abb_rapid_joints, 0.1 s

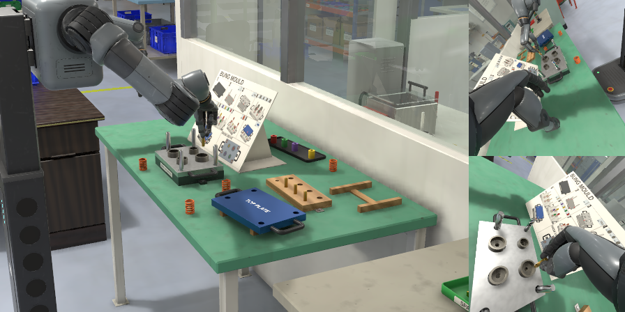R joints 37 37 -68 109 29 -53 33, 490 37 144, 0 0 -100, 67 75 0, 0, tips 16 37 123, 24 56 125, 6 48 122, -13 42 57. L joints -7 89 -11 103 123 -60 -79, 416 421 192, 0 0 -100, -27 96 0, 61, tips 17 -8 124, 27 -85 125, 6 -86 125, -13 -40 67. Torso joints 821. Base. Camera -330 -2001 828, 39 86 -33, 91 -42 -1
T_ROB_R: MoveAbsJ [37.2,37.4,-68.1,109.1,28.7,-53.1,32.6], vmax, fine, tool0;
T_ROB_R: g_MoveTo 0.0;
T_ROB_R: Set_thumb [15.9,36.6,123.0];
T_ROB_R: Set_index [24.2,55.6,125.1];
T_ROB_R: Set_middle [5.6,48.2,122.2];
T_ROB_R: Set_ring [-13.5,42.1,57.0];
T_ROB_L: MoveAbsJ [-7.2,88.7,-11.5,102.8,123.1,-60.1,-79.1], vmax, fine, tool0;
T_ROB_L: g_MoveTo 60.8;
T_ROB_L: Set_thumb [16.9,-8.1,123.5];
T_ROB_L: Set_index [27.1,-85.3,125.1];
T_ROB_L: Set_middle [5.6,-85.7,125.1];
T_ROB_L: Set_ring [-13.1,-40.3,66.7];
Set_torso [820.6];
Set_base [0.0,0.0,0.0];

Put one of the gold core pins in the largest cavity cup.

T_ROB_R: MoveAbsJ [36.0,36.1,-69.0,106.5,26.9,-51.1,32.4], vmax, fine, tool0;
T_ROB_R: Set_thumb [18.2,45.9,119.8];
T_ROB_R: Set_index [23.3,46.3,121.8];
T_ROB_R: Set_middle [5.6,48.2,121.6];
T_ROB_R: Set_ring [-13.3,41.8,57.2];
T_ROB_L: g_MoveTo 60.7;
T_ROB_L: Set_thumb [17.0,-8.2,123.6];
T_ROB_L: Set_index [27.1,-85.4,125.1];
T_ROB_L: Set_ring [-13.2,-40.4,66.2];
